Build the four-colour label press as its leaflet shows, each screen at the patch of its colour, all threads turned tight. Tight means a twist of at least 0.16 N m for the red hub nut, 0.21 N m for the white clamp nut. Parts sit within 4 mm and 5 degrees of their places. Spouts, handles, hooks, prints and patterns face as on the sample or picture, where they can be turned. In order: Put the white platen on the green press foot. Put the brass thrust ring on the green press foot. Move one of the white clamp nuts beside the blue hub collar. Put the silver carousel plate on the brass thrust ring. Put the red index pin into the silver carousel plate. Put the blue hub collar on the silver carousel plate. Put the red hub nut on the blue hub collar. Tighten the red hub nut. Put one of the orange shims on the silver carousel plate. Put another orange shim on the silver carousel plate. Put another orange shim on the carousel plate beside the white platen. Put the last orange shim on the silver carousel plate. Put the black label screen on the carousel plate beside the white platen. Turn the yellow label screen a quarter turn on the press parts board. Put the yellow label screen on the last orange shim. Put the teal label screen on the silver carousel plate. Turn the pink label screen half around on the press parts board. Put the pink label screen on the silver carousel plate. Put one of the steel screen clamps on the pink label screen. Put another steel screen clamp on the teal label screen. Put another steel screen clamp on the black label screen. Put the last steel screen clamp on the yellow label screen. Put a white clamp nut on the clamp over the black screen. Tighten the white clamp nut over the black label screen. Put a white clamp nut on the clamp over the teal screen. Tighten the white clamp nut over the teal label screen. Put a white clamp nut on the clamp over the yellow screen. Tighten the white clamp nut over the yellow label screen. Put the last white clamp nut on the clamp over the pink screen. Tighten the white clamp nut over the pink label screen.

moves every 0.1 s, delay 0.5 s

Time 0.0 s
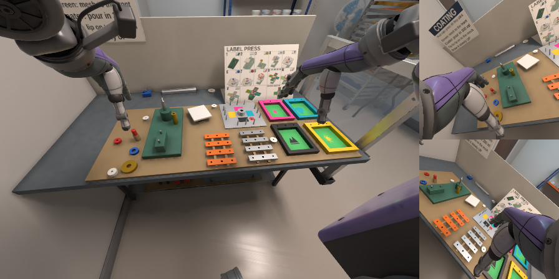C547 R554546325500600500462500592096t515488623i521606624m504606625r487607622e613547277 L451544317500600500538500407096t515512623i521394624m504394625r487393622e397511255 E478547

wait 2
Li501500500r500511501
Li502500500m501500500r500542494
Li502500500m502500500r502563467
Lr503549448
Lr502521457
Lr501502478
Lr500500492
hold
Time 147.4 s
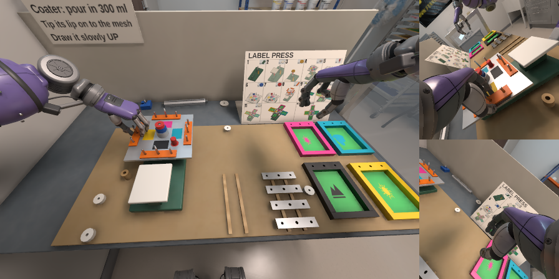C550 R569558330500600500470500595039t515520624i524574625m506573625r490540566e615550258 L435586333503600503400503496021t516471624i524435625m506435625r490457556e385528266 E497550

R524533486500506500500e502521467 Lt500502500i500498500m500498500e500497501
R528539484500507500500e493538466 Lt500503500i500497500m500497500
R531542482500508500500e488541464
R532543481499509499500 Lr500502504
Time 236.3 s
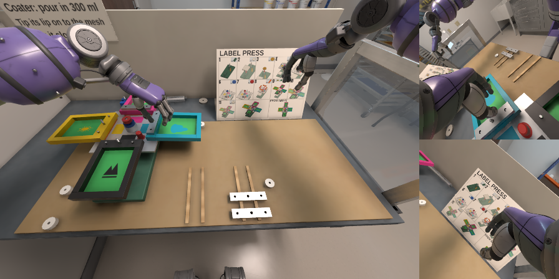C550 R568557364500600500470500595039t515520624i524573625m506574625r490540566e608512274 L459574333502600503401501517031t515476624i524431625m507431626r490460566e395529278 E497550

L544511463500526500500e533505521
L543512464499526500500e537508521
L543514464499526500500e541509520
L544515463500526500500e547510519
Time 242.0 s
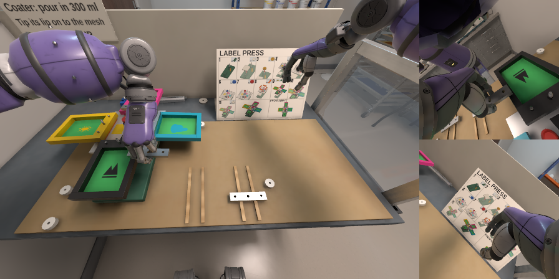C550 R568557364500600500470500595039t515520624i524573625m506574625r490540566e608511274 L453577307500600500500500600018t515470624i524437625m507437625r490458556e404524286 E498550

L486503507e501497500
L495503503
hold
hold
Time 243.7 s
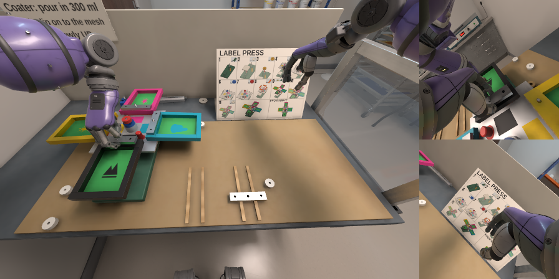C550 R568557364500600500470500595039t515520624i524573625m506574625r490540566e608512274 L428578319502600499499501600018t515470624i524437625m507437625r490458556e399516281 E497550

L501506500
L500505500
hold
hold
L500502500t501478492i498510497m499510496r500499500
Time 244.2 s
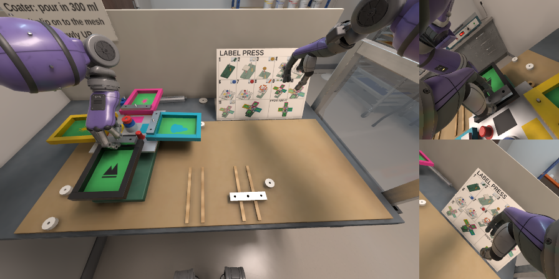C550 R568557364500600500470500595039t515520624i524573625m506574625r490540566e608512274 L428578319500600500499500600018t515470624i524437625m507437625r490458556e399516281 E497550

Lt500492498i499503499m500504499r500499500
Lt500501500i500499500m500499500r500501500
Lt500501500r500501500
Lt500501500i500498500m500497501
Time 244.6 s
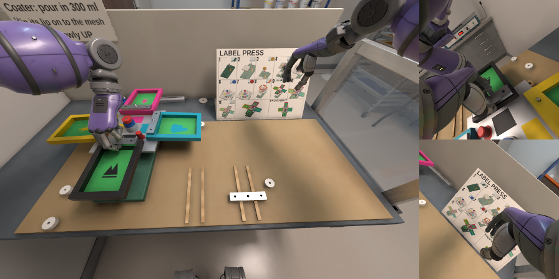C550 R568557364500600500470500595039t515520624i524573625m506574625r490540566e608512274 L428580318500600500500500600018t516470624i524437625m507437625r490458556e399516282 E497550

Lt500501500i500497500m500497501
Lt500503500i500496500m500494501
Li500498500
Lm500496500r500501502
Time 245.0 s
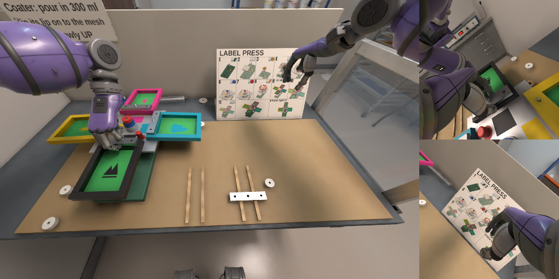C550 R568557364500600500470500595039t515520624i524573625m506574625r490540566e608512274 L428580318500600500500500600021t515472624i523436625m507437625r490457556e399517282 E497550

Lt500500499m500499500r500501505
L500498500t500499500i500499500r500500506
L500490500r500501506
L502482500t500501500i500498500m500499500r500501505
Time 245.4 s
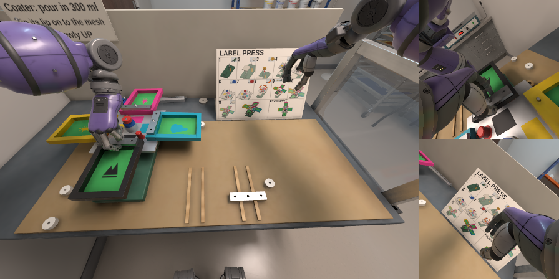C550 R568557364500600500470500595039t515520624i524573625m506574625r490540566e608512274 L428580318500600500500500600026t515474624i523433625m507434625r490458556e399517282 E497550

L510483497e503490501
L522490493e506490503
L536500488
L546505485499499500500
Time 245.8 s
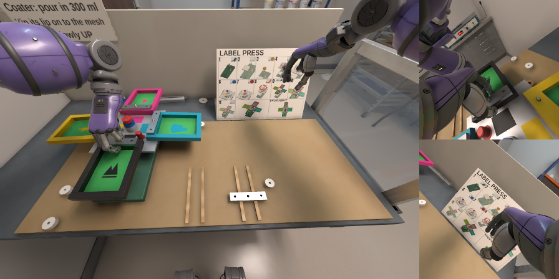C550 R568557364500600500470500595039t515520624i524573625m506574625r490540566e608512274 L428580318499600500500500600029t515476624i523432625m507431625r490459561e399517282 E497550

L552507483e517500513
L554510483e520500514
L554512483e523504516
L555513482500499499500e526506517
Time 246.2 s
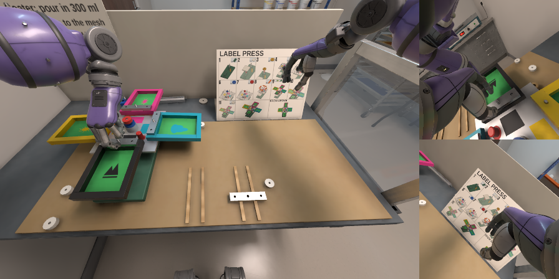C550 R568557365500600500470500595039t515520624i524573625m506574625r490540566e608512274 L433574317499600501500499600031t515476624i523430625m507430625r490460565e400513282 E498550

L555512482e530505517
L554513482e531506516
L554515483e535508516
L554515483500499499500e538510515
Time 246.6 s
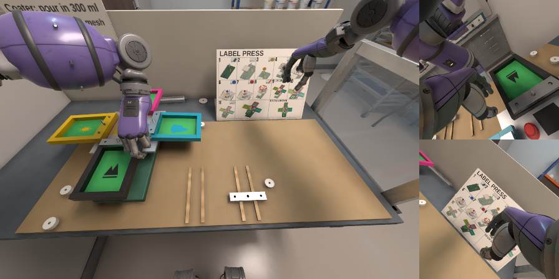C550 R568557365500600500470500595039t515520624i524573625m506574625r490540566e608512274 L454577311499600500499500600032t515477624i523430625m507430625r490460566e407513287 E497550

L554515483e540510513
L553514483e543511511
L553516483e546512509
L552516484500499499500e543512505
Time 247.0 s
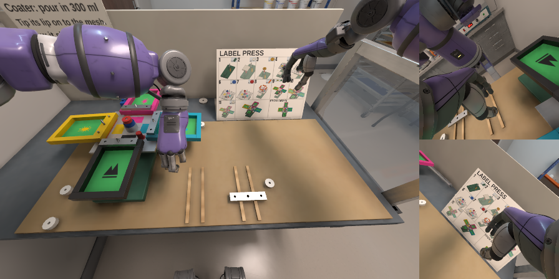C550 R568557365500600500470500595039t515520624i524573625m506574625r490540566e608512274 L476582303499600500498500600032t515477624i523430625m507430625r490460566e420515294 E498550

L551517483e544513502
L547516485e542520500
L536515489e529524498
L524512492e519523498
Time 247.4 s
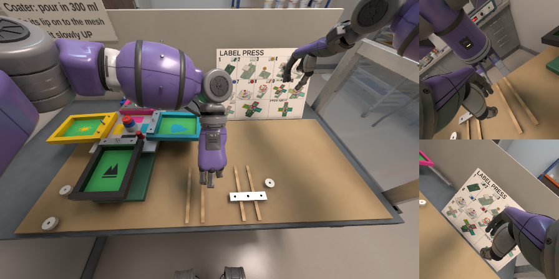C550 R568557364500600500470500595039t515520624i524573625m506574625r490540566e608512274 L499589296499600500497500600032t515477624i523430625m507430625r490460566e437520300 E498550

L513506496e509513498
hold
hold
hold
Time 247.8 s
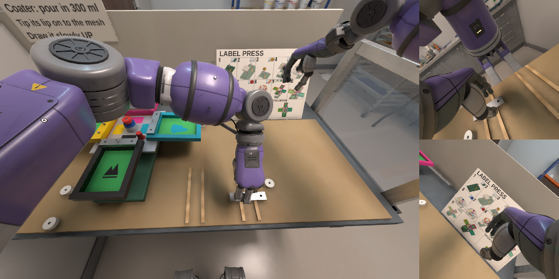C550 R568557365500600500470500595039t515520624i524573625m506574625r490540566e607512274 L521596289499600500497500600032t515477624i523430625m507430625r490460566e456526301 E498550

L499508501e497509499
L499514501501499500500e498518499
L499515500e497520498
L500512500t500498500i500502500m499503500e499516498
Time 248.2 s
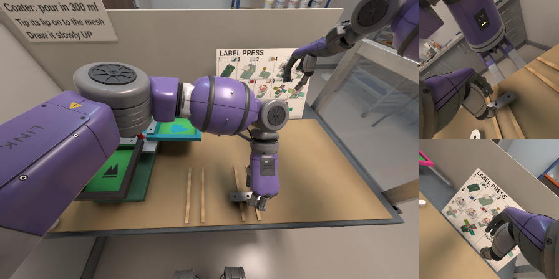C550 R568557365500600500470500595039t515520624i524573625m506574625r490540566e608512274 L527599287500600500497500600032t515477624i523430625m507430625r490460566e461532300 E497550

L500510500t500492500i500508500m499505500e500512498
L500509500t500490500i500509500m500505500e500512498
L500506500t500496500i500505500m500505500
Lt500502500i500499500m500505500
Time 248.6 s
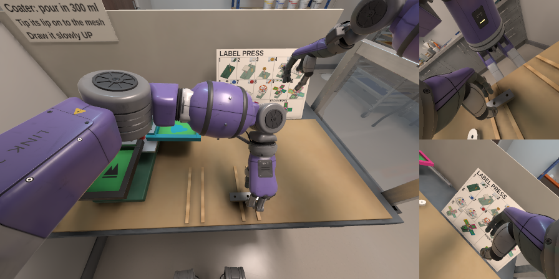C550 R568557365500600500470500595039t515520624i524573625m506574625r490540566e608512274 L527602287500600500496500600032t515477624i523430625m507430625r490460566e461536300 E497550

Lt501490497i499506498m500505498r500500499
Lt502478493i498511497m500508496r500500497
Lt503469488i498515495m499512494
Lr500500497
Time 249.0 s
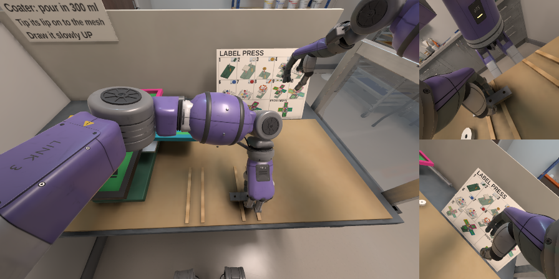C550 R568557365500600500470500595039t515520624i524573625m506574625r490540566e608512274 L527606287500600501496499600022t515471624i524435626m506434626r490460566e460542299 E497550

Li498515495r500500497
hold
Lr500500497
hold
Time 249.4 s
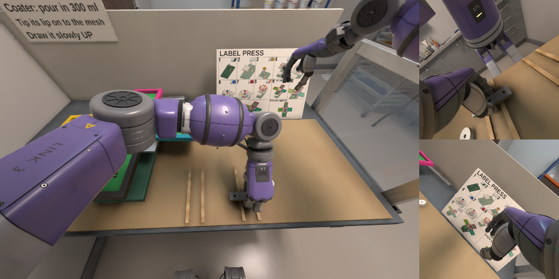C550 R568557365500600500470500595039t515520624i524573625m506574625r490540566e608512274 L527607287500600501496499600019t515471624i523437625m506436625r490460564e460543299 E497550

L499498500r500499497
L497488501500498500500e493499501
L491478504500495500500e483499502
L478471510500490500500m500513494r500499499
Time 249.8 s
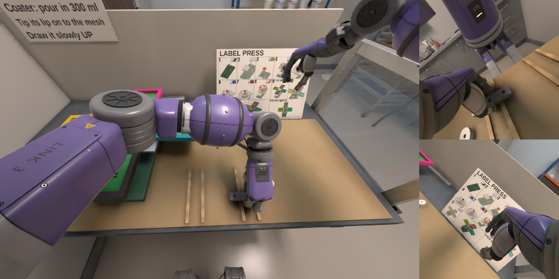C550 R568557365500600500470500595039t515520624i524573625m506574625r490540566e608512274 L527607287500600501496499600018t515470624i523437625m506436625r490460560e460543299 E497550

L464469516500486500500
L455471520500484500500
L452475521499483500500r500499499e444484495
L450478522499482500500e443485490
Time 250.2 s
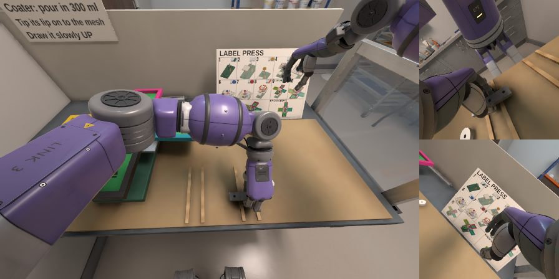C550 R568557365500600500470500595039t515520624i524573625m506574625r490540566e607512274 L526605287500600501495499600018t515470624i523437626m506436625r490459557e459542299 E497550

L450480521500482500500e445488485
L449482522500481501500e450491482
L450483522500481501500e454490479
L448484523500480500500e455489476
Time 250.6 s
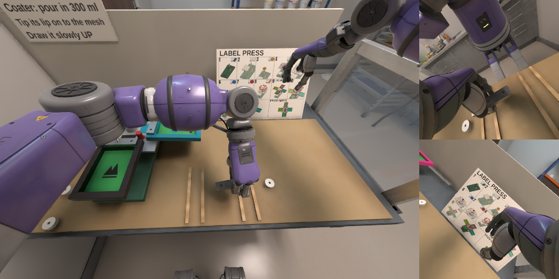C550 R568557365500600500470500595039t515520624i524573625m506574625r490540566e608512274 L513593293500600501477499597018t515470624i523437626m506436625r490458556e441538300 E497550

L448485523500480500500e460491475
L449486523500480500500e465493475
L449486523500480500500e470493475
L449488522499480501500e474494476
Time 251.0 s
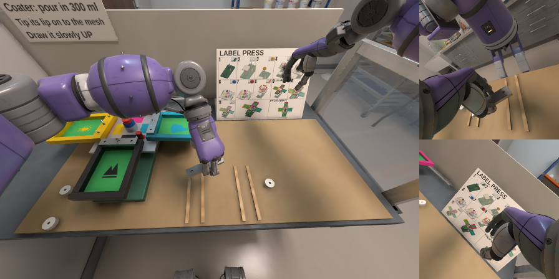C550 R568557365500600500470500595039t515520624i524573625m506574625r490540566e608512274 L492585302500600501452499588018t515470624i523437625m506436625r490457555e418533294 E497550

L447488523500480501500e478494478
L448490522500481501500e481496479
L447488523500481500500e485495482
L447490524500481500500e489496486
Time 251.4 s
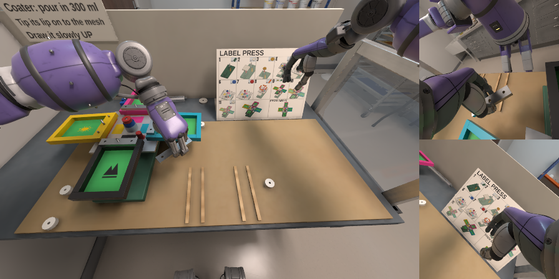C550 R568557364500600500470500595039t515520624i524573625m506574625r490540566e608512274 L470578312500600501428499569018t515470624i523437625m506436625r490457555e401529283 E497550

L448491523500481501500e492496490
L447493524500481501500e495497493
L448494523501483500500e498497498
L450497522501484500500e501497502
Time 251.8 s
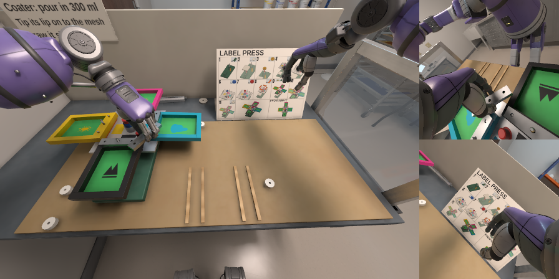C550 R568557364500600500470500595039t515520624i524573625m506574625r490540566e608512274 L448573321500600500411499546018t515470624i523437625m506436625r490457555e391527274 E497550

L456502519500486501500
L469507514500489501500
L483511509500493501500
L494508504500497501500
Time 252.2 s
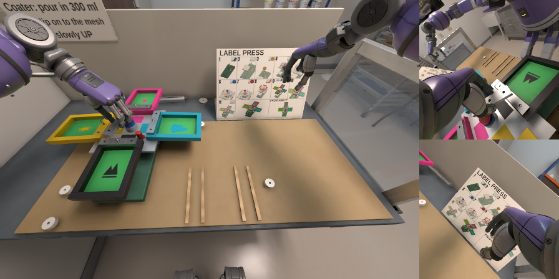C550 R568557364500600500470500595039t515520624i524573625m506574625r490540566e608512274 L426570331500600499402500520018t515470624i523437625m506436625r490457555e387526269 E498550

hold
hold
hold
L502502499500499500500
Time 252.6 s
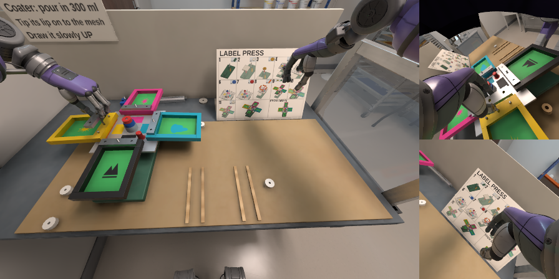C550 R568557365500600500470500595039t515520624i524573625m506574625r490540566e608512274 L407571339500600500400500499018t515470624i523437625m506436625r490457555e388526270 E497550

L502504499
L501507499499499499500
L501509500
L501510501
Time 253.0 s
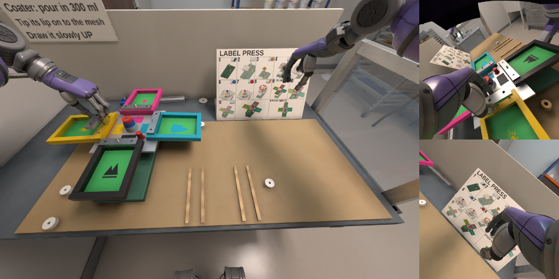C550 R568557365500600500470500595039t515520624i524573625m506574625r490540566e608512274 L406573340500600500400500496018t515470624i523437625m506436625r490457555e388527271 E497550

L500510500
hold
L500502500
L500500500
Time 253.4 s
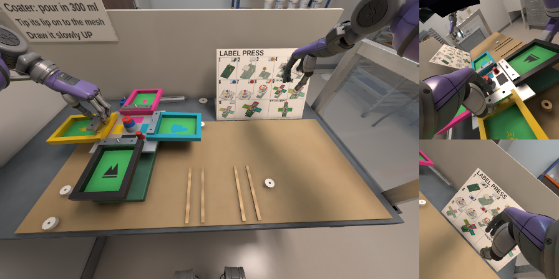C550 R568557365500600500470500595039t515520624i524573625m506574625r490540566e608512274 L406575340500600499400500495018t515470624i523437625m506436625r490457555e388528271 E497550

hold
hold
L500502500
L500505500
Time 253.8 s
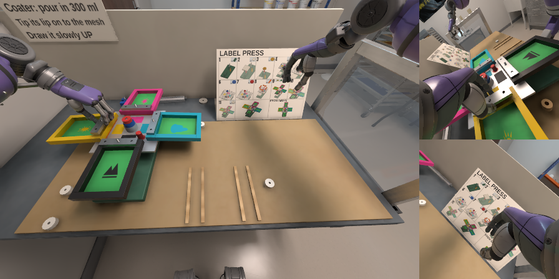C550 R568557365500600500470500595039t515520624i524573625m506574625r490540566e608512274 L406578340500600499400500495018t515470624i523437625m506436625r490457555e388529271 E497550

L500505500
hold
hold
hold
Lt503478493i498512496m499509497
